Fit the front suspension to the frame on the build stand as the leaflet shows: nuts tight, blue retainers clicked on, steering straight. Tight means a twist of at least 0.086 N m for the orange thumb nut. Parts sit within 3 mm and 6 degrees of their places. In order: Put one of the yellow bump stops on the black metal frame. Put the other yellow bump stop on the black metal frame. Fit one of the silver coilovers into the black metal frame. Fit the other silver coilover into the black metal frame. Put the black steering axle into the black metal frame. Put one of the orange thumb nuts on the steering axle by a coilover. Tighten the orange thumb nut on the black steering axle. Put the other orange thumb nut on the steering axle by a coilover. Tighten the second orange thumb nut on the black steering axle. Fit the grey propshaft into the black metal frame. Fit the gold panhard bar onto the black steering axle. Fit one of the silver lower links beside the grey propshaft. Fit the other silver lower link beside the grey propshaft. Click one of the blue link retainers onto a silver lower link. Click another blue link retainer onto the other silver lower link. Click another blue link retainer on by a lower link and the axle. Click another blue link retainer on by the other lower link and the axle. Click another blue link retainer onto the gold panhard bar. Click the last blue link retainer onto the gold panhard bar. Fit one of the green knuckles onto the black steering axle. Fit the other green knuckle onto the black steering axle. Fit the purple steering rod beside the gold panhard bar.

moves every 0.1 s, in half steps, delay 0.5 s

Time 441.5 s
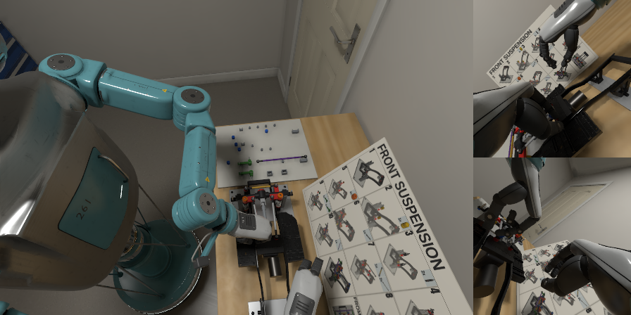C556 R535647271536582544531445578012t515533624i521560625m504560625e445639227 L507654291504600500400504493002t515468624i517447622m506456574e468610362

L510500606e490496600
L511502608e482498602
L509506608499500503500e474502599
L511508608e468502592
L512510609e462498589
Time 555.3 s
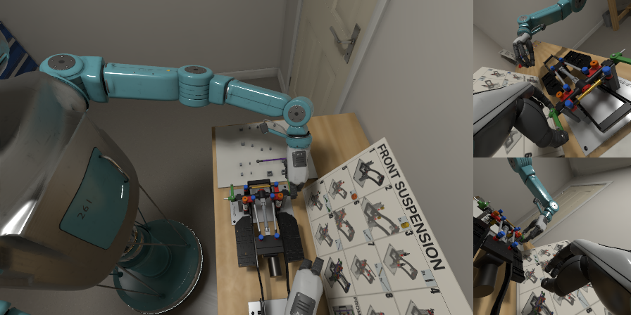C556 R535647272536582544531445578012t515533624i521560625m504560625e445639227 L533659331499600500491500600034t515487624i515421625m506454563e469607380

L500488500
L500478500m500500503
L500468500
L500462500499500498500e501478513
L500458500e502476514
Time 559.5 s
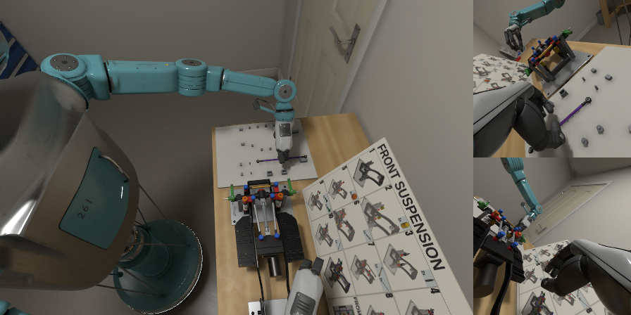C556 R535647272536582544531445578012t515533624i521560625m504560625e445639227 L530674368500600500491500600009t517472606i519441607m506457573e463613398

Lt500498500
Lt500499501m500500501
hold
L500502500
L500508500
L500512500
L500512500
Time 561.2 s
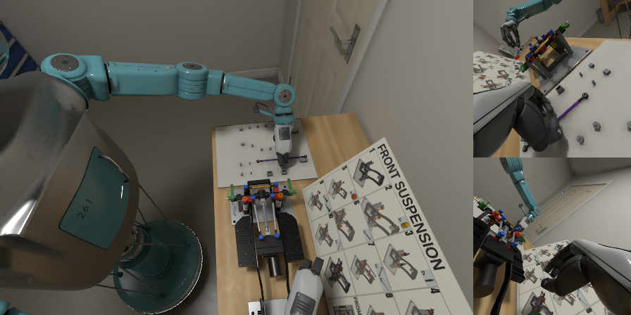C556 R535647272536582544531445578012t515533624i521560625m504560625e445639227 L530679368500600500490500600004t517467606i518439608m506457574e463615396

L500512500
L500512500
hold
L500500500
hold
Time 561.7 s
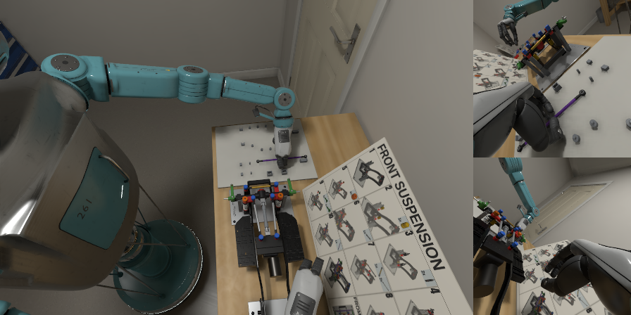C556 R535647272536582544531445578012t515533624i521560625m504560625e445639227 L530682368500600500490500600004t517467606i518439608m506457574e463616394

Li499500501
hold
L501502502
hold
Lt500497500i500503501
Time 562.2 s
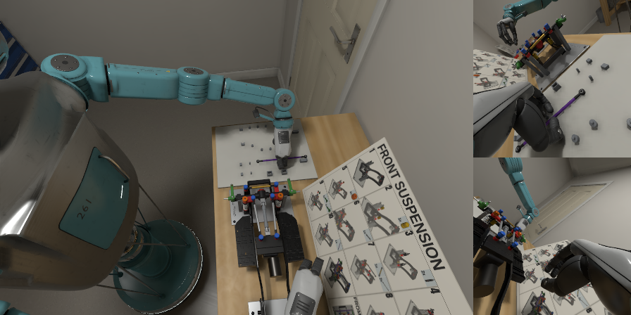C556 R535647272536582544531445578012t515533624i521560625m504560625e445639227 L530683368500600500491500600004t517467606i518439607m506457574e464616392

Lt500495500i500505500
hold
Li500505500
Li500505500
Lt500499500
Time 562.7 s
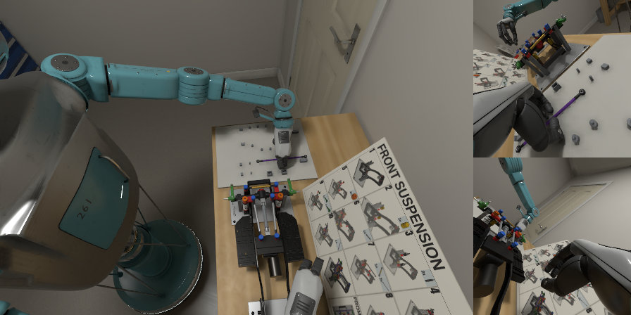C556 R535647271536582544531445578012t515533624i521560625m504560625e445639227 L530683368500600500491500600004t517467606i518440608m506457574e464616392

Lt500503500i500501500
Lt500500499i500501499m500500499
L499506503t501499498m500500497
Lt501497499i501503499
Lm500500497
L500506500m500500497
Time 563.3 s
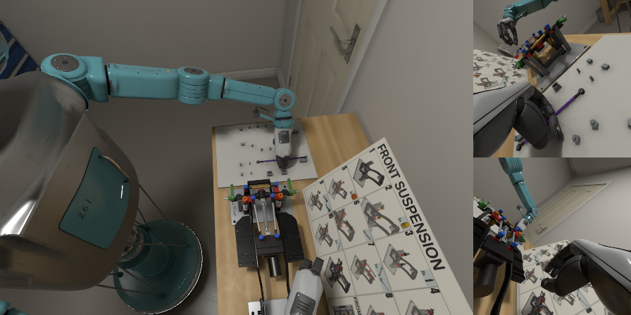C556 R535647271536582544531445578012t515533624i521560625m504560625e445639227 L530682368500600500491500600000t517462607i519446608m506457574e464616392

Lt500498499m500500497
Lm500500497
hold
Lm500499498
hold
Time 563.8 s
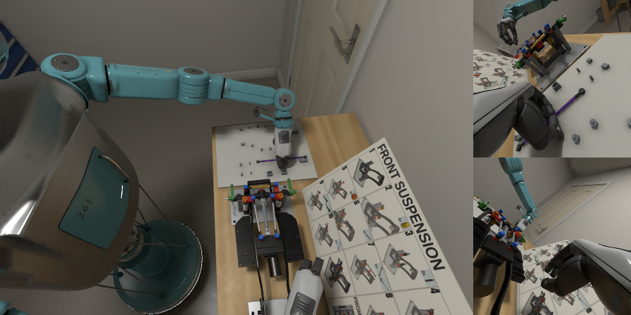C556 R535647271536582544531445578012t515533624i521560625m504560625e445639227 L530683368501600500490500600000t518463606i519447607m506457571e464616392

L500500500
L500498500
L498494501
L498488501
L499484503
L500480500
L499476498
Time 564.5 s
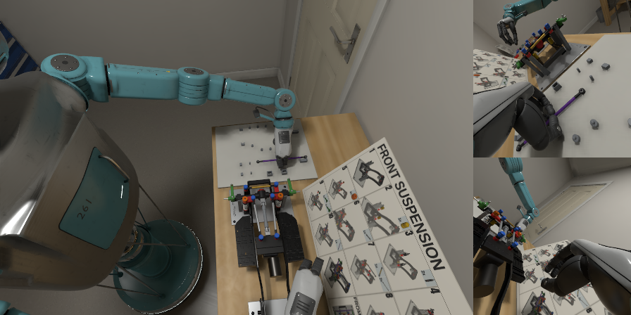C556 R535647272536582544531445578012t515533624i521560625m504560625e445639227 L530683368500600500491500600000t518463606i520447608m506456566e464616392

L495466489499500503500
L488454479498500505500
L479444466498500505500
L471438452499500507500
L466434441499500507500
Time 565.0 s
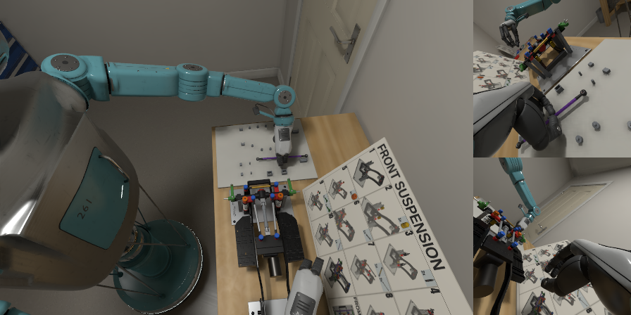C556 R535647272536582544531445578012t515533624i521560625m504560625e445639227 L530679368500600500490500600000t518463606i520447608m506456566e463616395

L462434434499500507500e498478519
L459436431500500509500
L456440430498500510500
L458450429498500510500
L461460432497500508500
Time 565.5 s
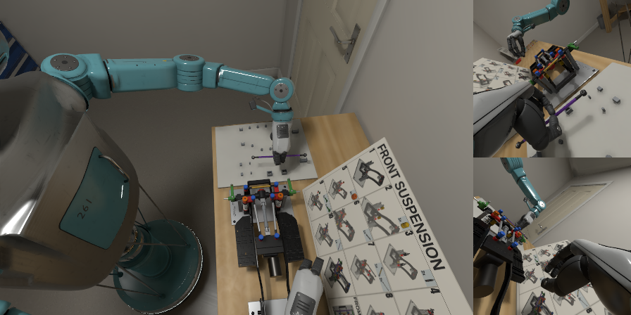C556 R535647272536582544531445578012t515533624i521560625m504560625e445639227 L525665359496600500490500600000t518463606i520447608m506456566e461613403

L466480443499502507500
L474502459499502507500
L484520476498500505500i500503498
L495524489
L498518496
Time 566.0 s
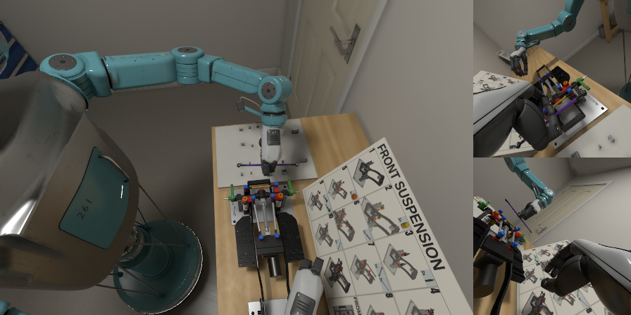C556 R535647272536582544531445578012t515533624i521560625m504560625e445639227 L514650341489599500490499600000t518463606i520447608m506456566e461608405

hold
hold
hold
hold
hold
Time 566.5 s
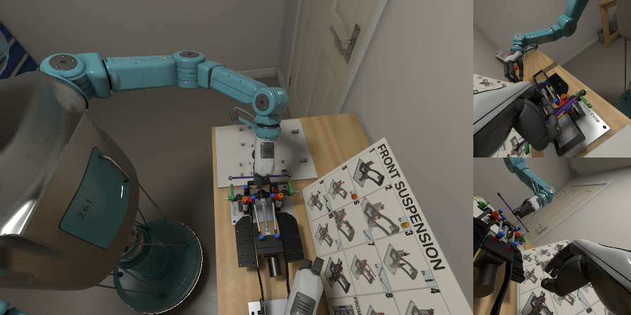C556 R535647272536582544531445578012t515533624i521560625m504560625e445639227 L509652333485599499491500600000t518463606i519447608m506456566e462610402

hold
L500506500502500495500
L500510500501500488500e495498513
L498512501500502487500
L499510503501502488500
L500510500501500488500
L500510500501500488500
hold
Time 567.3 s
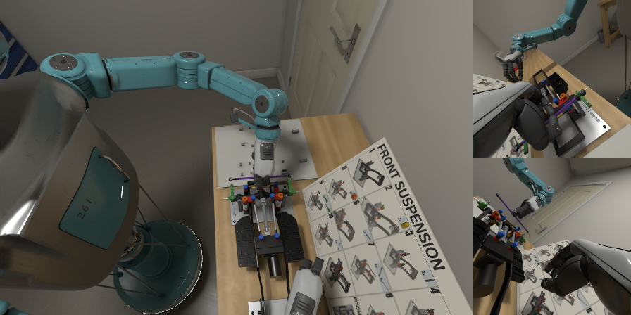C556 R535647272536582544531445578012t515533624i521560625m504560625e445639227 L509653333486599499491500600000t518463606i519447608m506456566e462610403

hold
hold
hold
hold
hold
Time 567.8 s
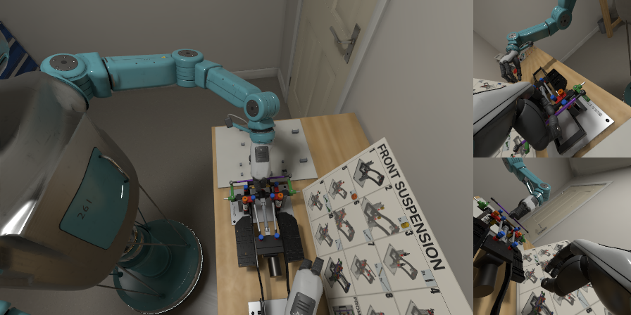C556 R535647272536582544531445578012t515533624i521560625m504560625e445639227 L509656333498600500491500600000t518463606i519447608m506456566e460611406

hold
L500502500
L500506500
L500508500
L500508500
L500508500
L500510500
L500508500
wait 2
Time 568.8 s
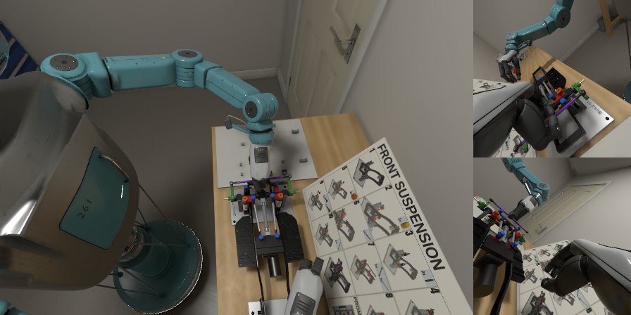C556 R535647272536582544531445578012t515533624i521560625m504560625e445639227 L509657333498600500492500600000t518463606i519447608m506456566e459612406

hold
hold
hold
hold
hold
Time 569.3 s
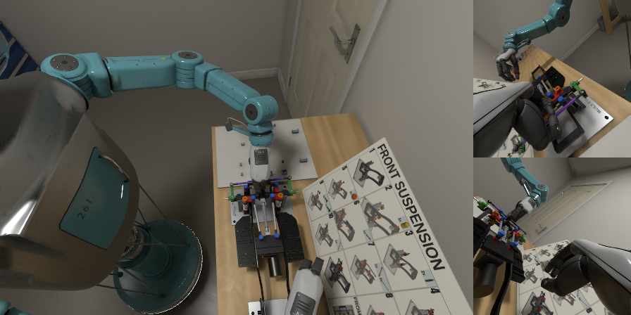C556 R535647272536582544531445578012t515533624i521560625m504560625e445639227 L509659333498600500492500600000t518463606i519447608m506456566e459612406

L501502502501500502500
L501504502499500503500
L500504500500500504500
L500504500500500504500
L500504500500500504500
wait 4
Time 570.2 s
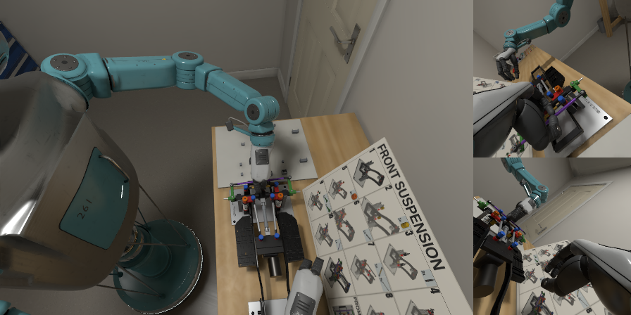C556 R535647272536582544531445578012t515533624i521560625m504560625e445639227 L509659334496600500491500600000t518463606i519447607m506456566e460613406

hold
L500500500
L500498500
hold
hold
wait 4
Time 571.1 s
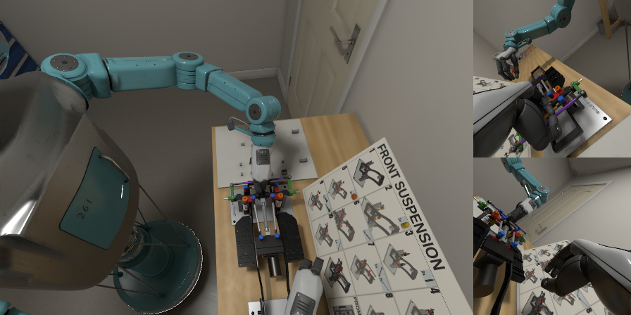C556 R535647272536582544531445578012t515533624i521560625m504560625e445639227 L509659334494600500491500600000t518463606i519447607m506456566e460613405

L501498497499502498500
hold
hold
hold
hold
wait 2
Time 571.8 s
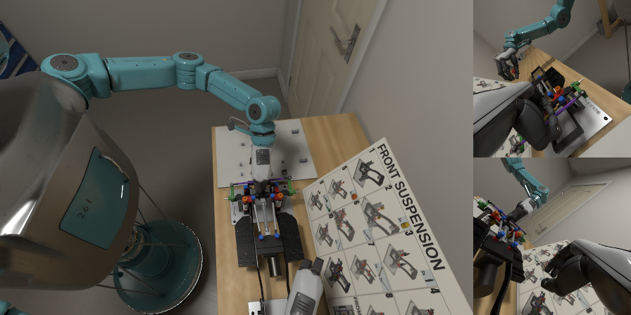C556 R535647272536582544531445578012t515533624i521560625m504560625e445639227 L509659333495600500492500600000t518463606i519447607m506456566e460613405

hold
hold
L498502501501500502500
hold
L500500500499500503500
L500500500500500504500
L500502500500500504500
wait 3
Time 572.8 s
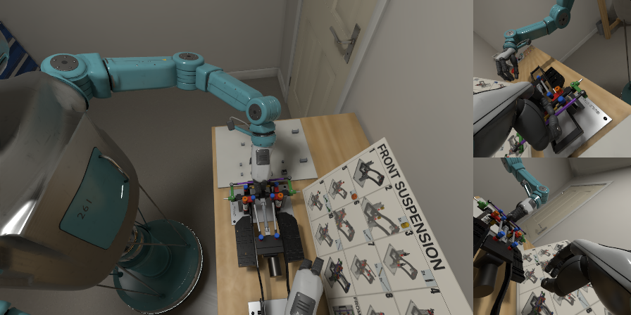C556 R535647272536582544531445578012t515533624i521560625m504560625e445639227 L509659333495600500492500600000t518463606i519447607m506456566e460613405

hold
hold
hold
hold
hold
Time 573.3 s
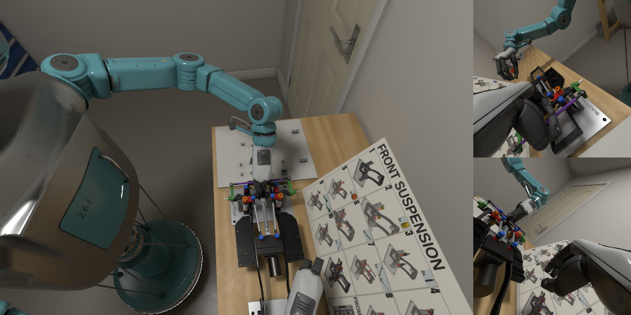C556 R535647272536582544531445578012t515533624i521560625m504560625e445639227 L509659333492600500492500600000t518463606i519447607m506456566e460613404

L500500500501500502500
L500502500
L500502500499500503500
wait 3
Lt500499500i500502499
Lt500499500i500501500
Lt500501500i500499500
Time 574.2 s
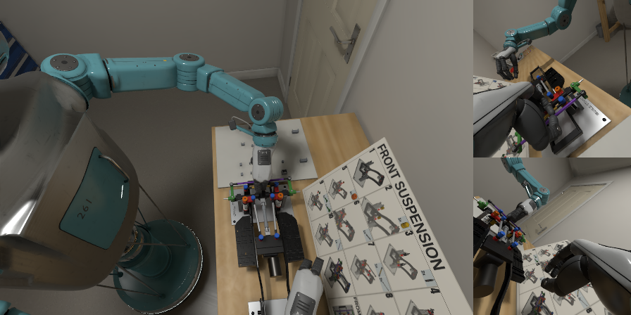C556 R535647272536582544531445578012t515533624i521560625m504560625e445639227 L509659333491600499492500600000t518463606i519447607m506456566e461613403

Lt500502500i500498500
Lt500503500i500497500
hold
Lt500501500
Lt500499500i499498501
Li499498501
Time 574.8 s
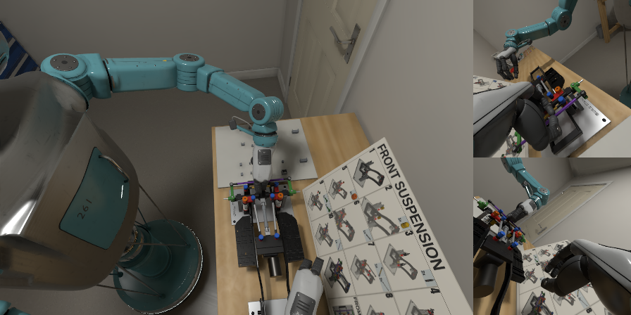C556 R535647272536582544531445578012t515533624i521560625m504560625e445639227 L509659333490600499492500600000t518463606i519447607m506456566e461613403

L500500500i499497501
hold
L500498500
L499496498
L501492497
Lm500500501
L500496500i500499500m500501503
Lm500501504
Lm500501504
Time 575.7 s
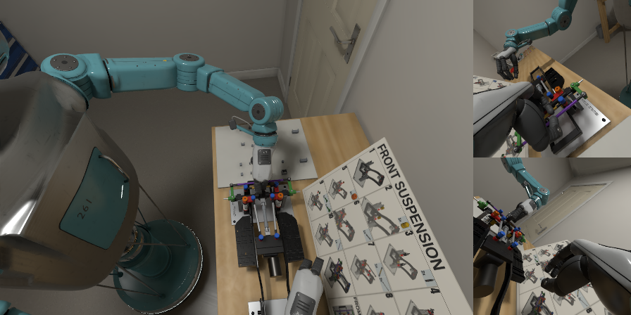C556 R535647272536582544531445578012t515533624i521560625m504560625e445639227 L509659333490600499492500600000t518465606i519443607m506456566e461613404

Lm500501504
Lt500502500i500498500m500500502
L500492500m500500502
L500482500m500499502
L497468504
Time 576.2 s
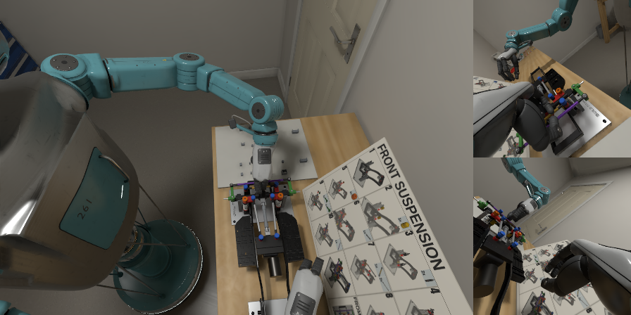C556 R535647272536582544531445578012t515533624i521560625m504560625e445639227 L509658333490600499492500600000t518465606i518441608m506457569e461612404

L492458511501500497500
L481446525
L471440538500500496500e479470550
L462436551499500494500e469466561
L454438557500500496500
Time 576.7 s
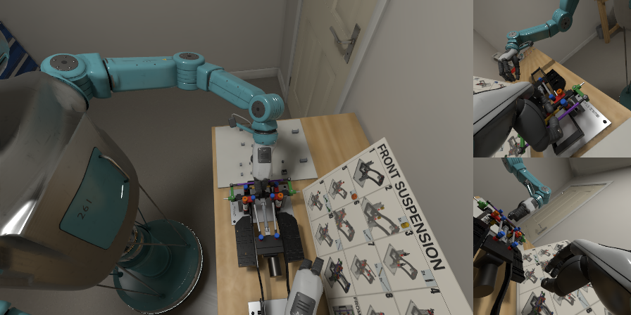C556 R535647272536582544531445578012t515533624i521560625m504560625e445639227 L509656333490600499492500600003t518466606i518439608m506457573e461612404

L454444557500500496500
L459452553502500495500
L466462545
L471470536501502497500
L480480527
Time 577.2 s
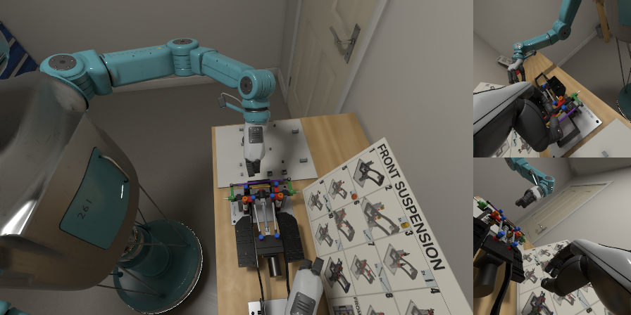C556 R535647272536582544531445578012t515533624i521560625m504560625e445639227 L503642341495600500492500600004t518466606i518439608m506457574e457605414

L486486518499500498500
L494492510
L497498504
hold
hold
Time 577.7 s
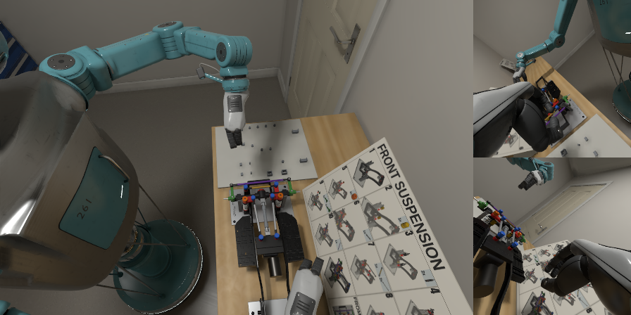C556 R535647272536582544531445578012t515533624i521560625m504560625e445639227 L493630354499600500492500600004t518466606i518439608m506457574e447600427

hold
hold
hold
hold
hold
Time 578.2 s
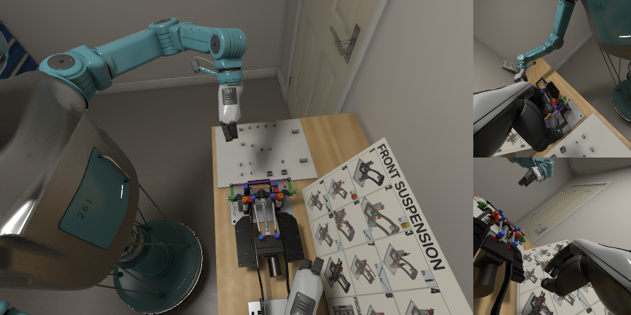C556 R535647272536582544531445578012t515533624i521560625m504560625e445639227 L491628356500600500492500600004t518466606i518439608m506457574e444599429

hold
hold
hold
hold
hold
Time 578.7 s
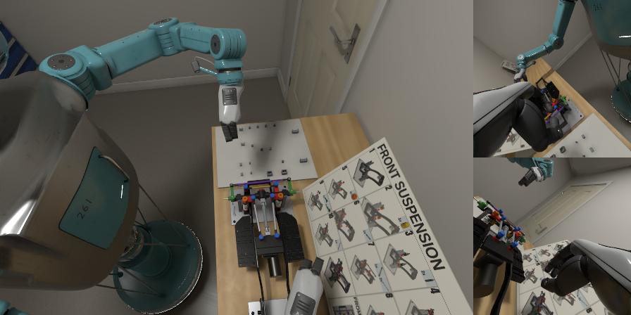C556 R535647272536582544531445578012t515533624i521560625m504560625e445639227 L491628356500600500492500600004t518466606i518439608m506457574e444599429

done
